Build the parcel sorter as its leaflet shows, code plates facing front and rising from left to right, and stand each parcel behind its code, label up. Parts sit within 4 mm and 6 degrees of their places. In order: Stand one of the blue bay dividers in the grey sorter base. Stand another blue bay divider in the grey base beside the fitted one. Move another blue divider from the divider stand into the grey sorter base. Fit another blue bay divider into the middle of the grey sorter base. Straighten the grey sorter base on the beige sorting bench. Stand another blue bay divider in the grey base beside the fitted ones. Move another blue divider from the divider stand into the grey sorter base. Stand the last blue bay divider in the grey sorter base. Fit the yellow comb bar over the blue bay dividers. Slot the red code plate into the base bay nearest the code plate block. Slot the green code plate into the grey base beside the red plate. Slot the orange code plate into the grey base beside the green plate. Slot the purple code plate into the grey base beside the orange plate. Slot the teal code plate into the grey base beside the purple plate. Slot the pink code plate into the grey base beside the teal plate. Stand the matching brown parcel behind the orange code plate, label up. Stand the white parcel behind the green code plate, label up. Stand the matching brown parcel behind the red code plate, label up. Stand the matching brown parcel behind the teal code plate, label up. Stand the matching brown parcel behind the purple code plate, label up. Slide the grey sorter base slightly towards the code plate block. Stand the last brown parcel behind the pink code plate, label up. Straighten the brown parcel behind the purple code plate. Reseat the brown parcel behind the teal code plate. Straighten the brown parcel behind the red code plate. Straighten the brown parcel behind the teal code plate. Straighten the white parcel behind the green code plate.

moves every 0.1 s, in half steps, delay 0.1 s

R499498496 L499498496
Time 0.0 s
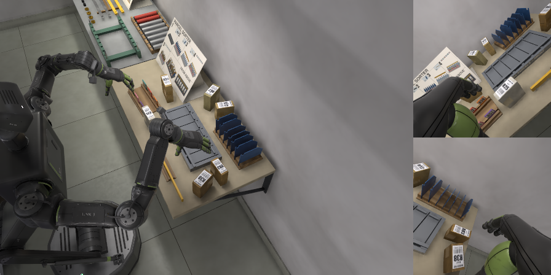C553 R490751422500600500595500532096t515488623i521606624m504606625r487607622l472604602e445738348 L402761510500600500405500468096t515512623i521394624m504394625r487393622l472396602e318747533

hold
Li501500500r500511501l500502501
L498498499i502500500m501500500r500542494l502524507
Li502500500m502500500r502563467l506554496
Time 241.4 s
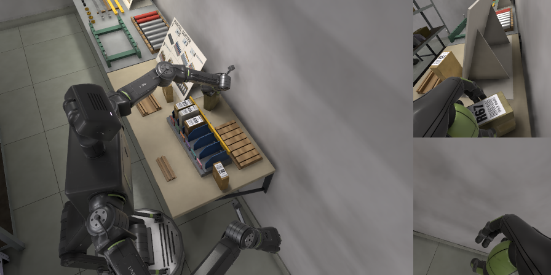C553 R553764336501600500597498522026t515526625i524567625m506567625r490540566l478539559e477716272 L512801551517595525585499447046t515485624i524423625m506423625r491460566l479461560e457731505

Lt500496500i500505500m500505500
Lt500498500i500501500m500501500
Lt500493499i500502499m500502499r500500498l500500499
Lt501487498i499505499m500504498r500500497l500500497
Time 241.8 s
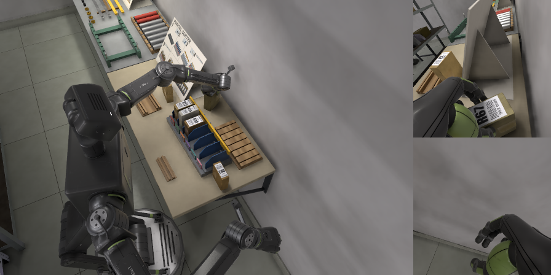C553 R553764336501600500597498522026t515526625i524567625m506567625r490540566l478539559e477716272 L512801551517595525585499447043t515484625i524425625m506425625r491460566l479461560e457731505

L499486498499502498500t501485497i499507499m500506498
L499464496499506498500i499508499m500508498r499500497l501500497
L499448490500518500500t501486498r499500497e477462520
L500444479500538500500i500508499r500500497l501499498e457454530
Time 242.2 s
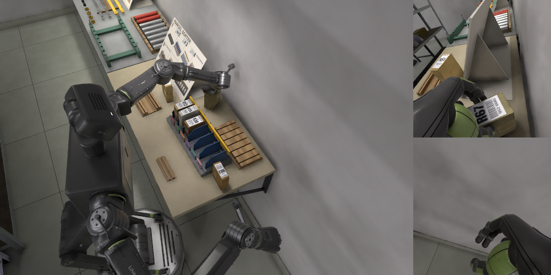C553 R553764336501600500597499522026t515526625i524567625m506567625r490540566l478539559e477716272 L513796550519595524581499441041t515482624i523426625m506426625r490460562l479461556e454726508

L502446470500554500500r500500497l500500498e439456535
L503446468500560500500e439466533
L504446465500562500500r500499497l500500498e438476529
L507444467500564500500e440478524
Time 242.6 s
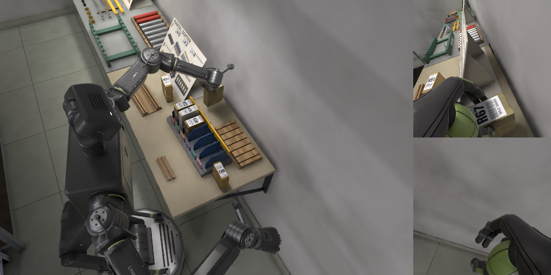C553 R553764336502600500597498522026t515526625i524567625m506567625r490540566l478539559e477715272 L514783542528595512543499410041t515482624i524426625m506426625r490459558l479460553e439718516

L505448467500562500500e439484520
L504444465500562500500r500499498l500499499e441490518
L504444465500562500500e446494514
L506448465500562500500e449496511
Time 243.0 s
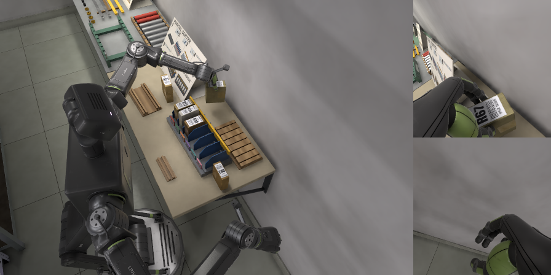C553 R553764336502600500597498522026t515526625i524567625m506567625r490540566l478539559e477715272 L516772536531595500502500400041t515482624i524426625m506426625r490458557l478459552e426715520

L507456462498562501500r499499499l500499499e452498508
L508464458498562501500
L506474450500562500500
L506484444500564500500
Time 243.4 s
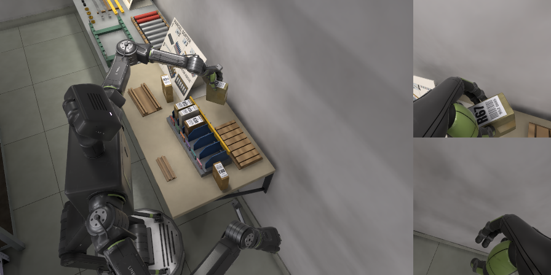C553 R553764336501600500597499522026t515526625i524567625m506567625r490540566l478539559e477715272 L517765526528595485455499411041t515482624i524426625m506426625r490458556l478458551e417716522

L506492442500564500500
L507496439500562500500
L504496438500562500500
L499496440500562500500
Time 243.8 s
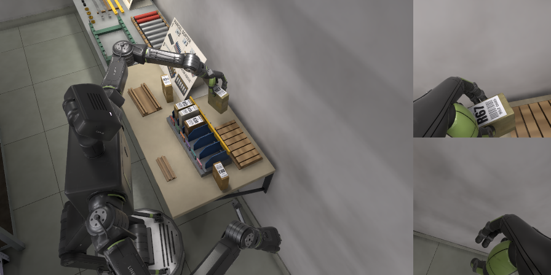C553 R553764336501600500597498522026t515526625i524567625m506567625r490540566l478539559e477715272 L519764512518595475419500442041t515482624i524426625m506426625r490458556l478458551e414718522

L492498440500562500500e502496499
L486498439500562500500
L484496440500564500500
L480498441500564500500
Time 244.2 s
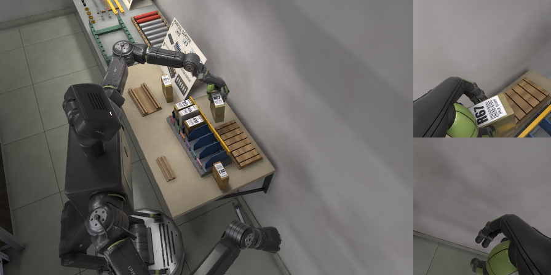C553 R553764336501600500597498522026t515526625i524567625m506567625r490540566l478539559e477715272 L516764497503595469400501492041t515482624i524426625m506426625r490458556l478458551e415717522

L480498439500564500500
L477498438501564502500
L478498440501562502500t502485498r500499500
L476498440500562500500e536492493
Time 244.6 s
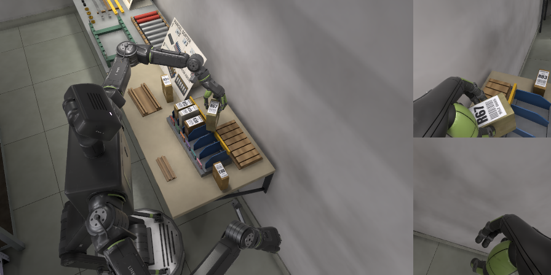C553 R553764336501600500597499522026t515526625i524567625m506567625r490540566l478539559e477715272 L512764486490595471406500533041t515482624i524426625m506426625r490457556l478458551e420718521

L473496439498564501500
L473496439501564502500
L474498443501560502500
L476496447500556500500
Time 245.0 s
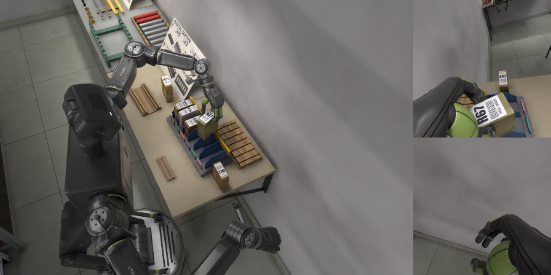C553 R553764336501600500597499522026t515526625i524567625m506567625r490540566l478539559e477715272 L505764471477595481436500577041t516482625i524426625m506426625r490457556l478458551e430717519

L480504460500542500500
L486516475500524500500
L492516488498512501500
hold
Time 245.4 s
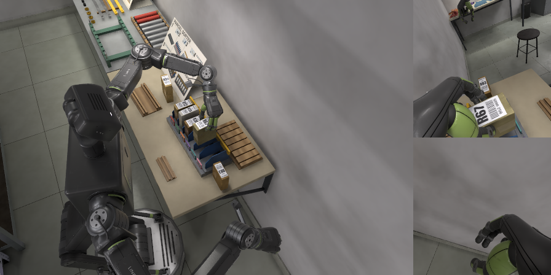C553 R553764336501600500597499522026t515526625i524567625m506567625r490540566l478539559e477715272 L503767467474595485450500587041t516482625i524426625m506426625r490457556l478458551e435718518

hold
hold
L501514498501500502500
L505532496501502504500e519502492
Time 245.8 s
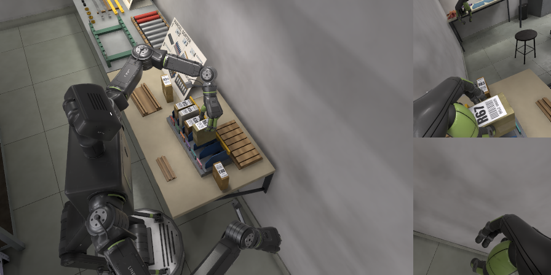C553 R553764336502600500597498522026t515526625i524567625m506567625r490540566l478539559e477715272 L503770466473595485451500587041t516482625i524426625m506426625r490457556l478458551e436719517

L505548496
L504558499
L501564502
L504562505
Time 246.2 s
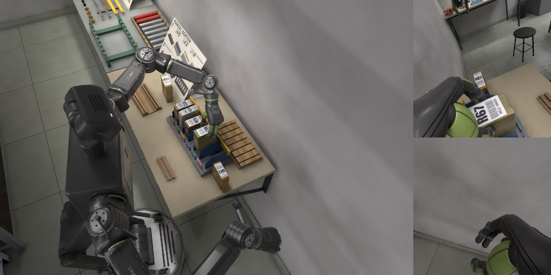C553 R553764336501600500597498522026t515526625i524567625m506567625r490540566l478539559e477716272 L505783466472595485451499587041t516482625i524426626m506426625r490457556l478458551e439722516

L504550505
L502534501
L502514499
L499502498
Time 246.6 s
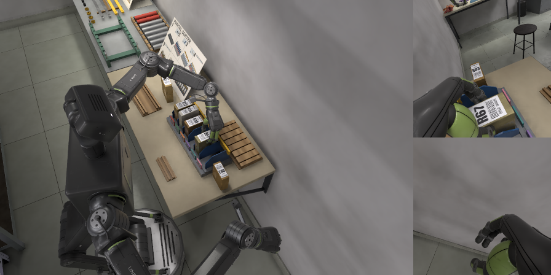C553 R553764336501600500597499522026t515526625i524567625m506567625r490540566l478539559e477716272 L506790467472595485451499587041t516482625i524426626m506426625r490457556l478458551e441726515

hold
hold
L498502501497500497500
L498508501494498495500
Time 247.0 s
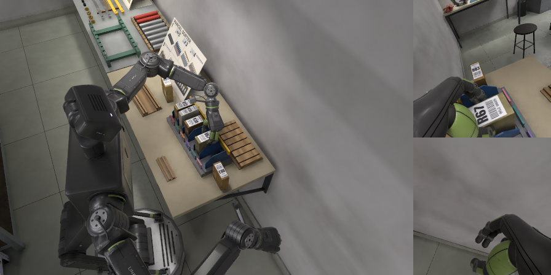C553 R553764336501600500597498522026t515526625i524567625m506567625r490540566l478539559e477716272 L506791467473595484451500587041t516482625i524426626m506426625r490457556l478458551e441727516

L498508501495498497500
L498506501
L498504499
L498504499
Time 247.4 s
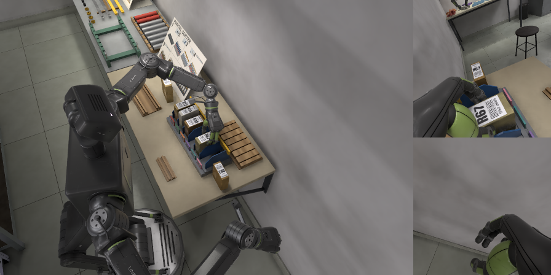C553 R553764336501600500597498522026t515526625i524567625m506567625r490540566l478539559e477716272 L506792467474595482450503587041t516482625i524426625m506426625r490457556l478458551e440728516

hold
hold
Lt501489498i499506499m500505499
L496502501t500496500i500502500m500502500
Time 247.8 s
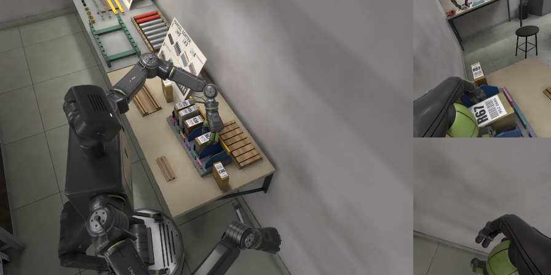C553 R553764336501600500597498522026t515526625i524567625m506567625r490540566l478539559e477716272 L506793467474595482450503587043t516483625i524425626m506425625r490457556l478458551e440728516

L496500501t500501500i500499500m500499500
L496498501t500503500i500497500m500497500
L496494501t500505500i500495500m500495500
L496486501t500508500i500491500m500491500r500502503l500501501
L495466504500498500500t499506500i500493500m500493500l501502505
L495452506500496500500t499503500i500497500m500497500r500502507l500501504
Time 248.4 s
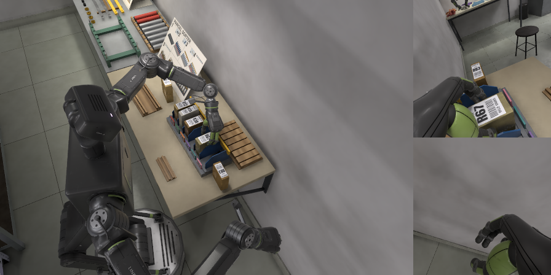C553 R553765336501600500597499522026t515526625i524567625m506567625r490540566l478539559e477716272 L506789467474595482449503586058t516490625i524417626m507417625r490459558l478460553e439727516

L495466504t499500500r500500505l500501503
L496488501r500500503l500500502
Lr500500502
L500498500r500500502l501500502
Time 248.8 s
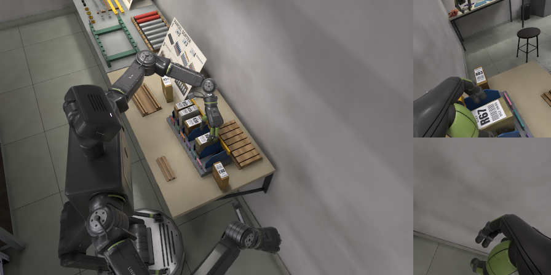C553 R553764336501600500597498522026t515526625i524567625m506567625r490540566l478539559e477716272 L505785468474595481449503586058t515490625i524417626m507417625r490459563l478460556e438726517

Lr500500502
Lr500500502l501500502
L488498516501486498500t500512500i500487500m500487500
L471496544503462497500t500522498i499480499m500477500r500501501
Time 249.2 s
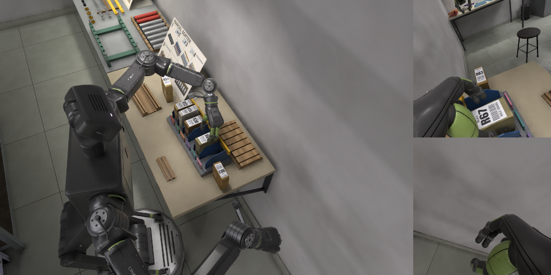C553 R554765336501600500597499522026t515526625i524567625m506567625r490540566l478539559e477716272 L505785469475595481445503584064t515493625i524413626m507414626r490459566l479460559e435725518

L458494567505444494500l500500501
L452494575505436494500i500491499
L452494575505436494500i500496499
L453496575505436496500
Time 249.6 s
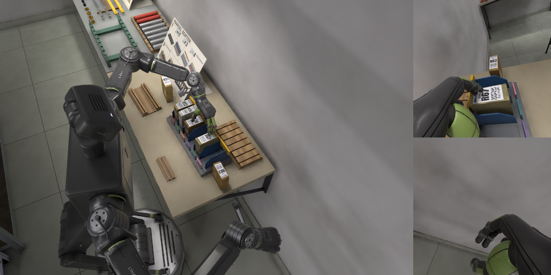C553 R553764336502600500597498522026t515526625i524567625m506567625r490540566l478539559e477716272 L497784483487596476417502555096t515511623i524396625m507394625r490460566l479461559e409726522

L455496572506436498500
L455494572508436498500
L456494570508436498500e412512478
L454494570508436500500e424514477
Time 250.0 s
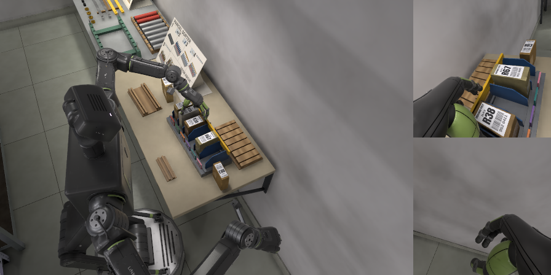C553 R553764336501600500597499522026t515526625i524567625m506567625r490540566l478539559e478716272 L486784501502598478400503503096t515512623i523394624m507394625r490460566l479460560e387728519

L455494572507436502500e435512478
L457496571507436502500e447512478
L457496571509436502500e454508480
L457494571509434502500e470504484
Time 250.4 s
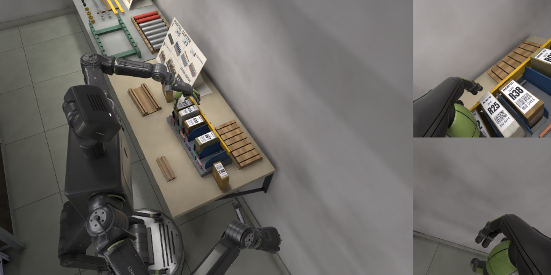C553 R553764336501600500597498522026t515526625i524567625m506567625r490540566l478539559e478716272 L478784515509598485408502461096t515512623i523394624m507394625r490460566l479460560e374730515

L457494571507434504500e480506489
L459494571507436504500
L457496573506436507500
L457494573506436507500
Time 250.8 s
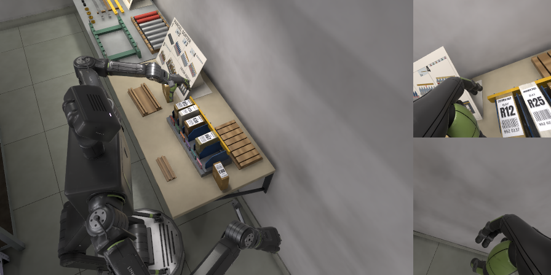C553 R553764336501600500597498522026t515526625i524567625m506567625r490540566l478539559e478716272 L467783534511599496443503418096t515512623i523394624m507394625r490460566l479460560e371731513

L459494573506436507500
L459494573504434507500
L459494573505434509500
L459494573503436510500
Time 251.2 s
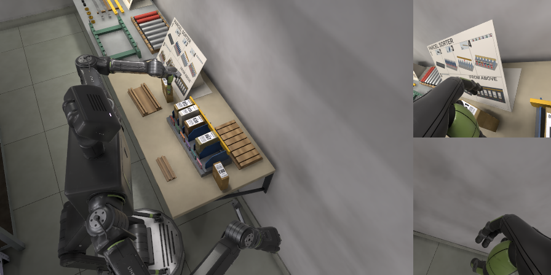C553 R553764336502600500597498522026t515526625i524567625m506567625r490540566l478539559e478716272 L458782551506600504489504401096t515512623i523394624m507394625r490460566l479460560e376729515

L461494572502438508500
L464494567502442508500
L471502550502454506500
L483518526501474504500
